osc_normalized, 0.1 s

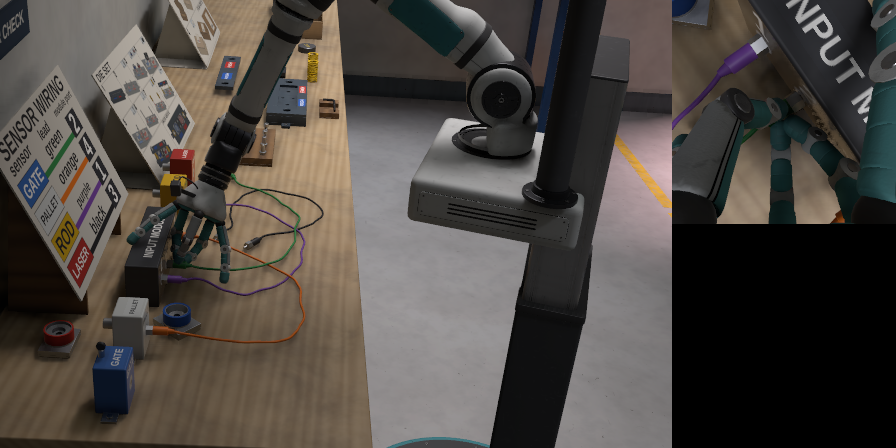R 585 208 51, 20 52 -83, 38 -82 -42, 6, tips 0 -9 144, 92 -30 144, 1 10 144, -10 9 146, -90 -29 145. Base. Camera -66 1552 902, 23 -86 -46, -96 -29 7

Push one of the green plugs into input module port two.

[0.003, -0.001, 0.000, 0.000, 0.000, 0.000, 0.91, 0.000, 0.000, 0.000, 0.000, 0.000, 0.000, 0.000, 0.000, 0.000, 0.000, 0.000, 0.000, 0.000, 0.000, 0.000, 0.000, 0.000, 0.000]
